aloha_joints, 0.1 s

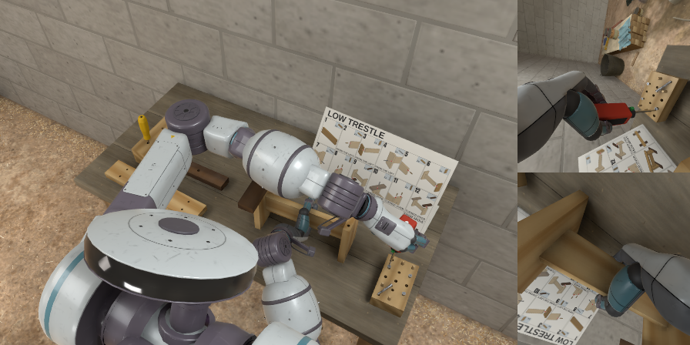R joints 40 10 -42 125 156 77 38, 676 20 98, 98 8 16, 16 2 -99, 25, tips 22 28 150, 31 81 151, 7 66 151. L joints 118 18 -88 116 52 -51 -9, 618 -261 236, 66 -17 -73, 26 97 1, 35, tips 21 -29 153, 29 -85 154, 7 -85 154. Torso joints 409. Base. Camera -73 -300 1222, 53 36 -77, 51 -86 -4
[2.057, 0.315, -1.532, 2.029, 0.912, -0.888, -0.153, 0.29, 0.021, -0.029, 0.153, 0.029, -0.085, 0.154, 0.007, -0.085, 0.154, 0.705, 0.170, -0.736, 2.187, 2.729, 1.347, 0.662, 0.21, 0.022, 0.028, 0.150, 0.031, 0.081, 0.151, 0.007, 0.066, 0.151, 0.409, 0.000, 0.000, 0.000]

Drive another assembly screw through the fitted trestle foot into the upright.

[2.057, 0.314, -1.534, 2.027, 0.915, -0.889, -0.156, 0.17, 0.026, -0.079, 0.132, 0.030, -0.052, 0.142, 0.006, -0.067, 0.148, 0.708, 0.170, -0.737, 2.186, 2.729, 1.355, 0.655, 0.08, 0.026, 0.072, 0.136, 0.030, 0.064, 0.148, 0.007, 0.056, 0.147, 0.409, 0.000, 0.000, 0.000]
